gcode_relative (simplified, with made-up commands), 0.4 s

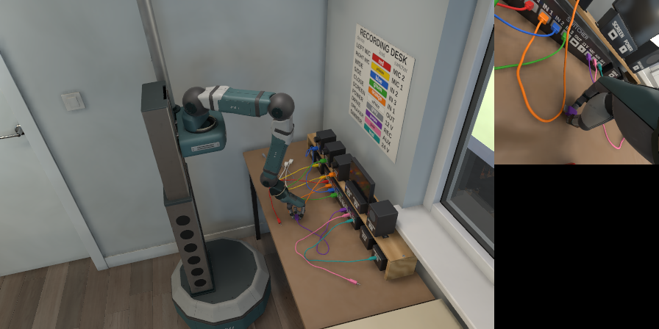R 396 -199 15, -3 -8 -100, 90 -44 1, 4, tips 14 34 125, 16 62 126, 7 44 66. Base. Camera 41 -1329 1219, 11 79 -60, 97 -21 -9

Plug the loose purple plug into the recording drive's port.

G91 G1 X-0.9 Y-1.0 Z0.1 A7.7 B-4.0 C-12.8 S0.0
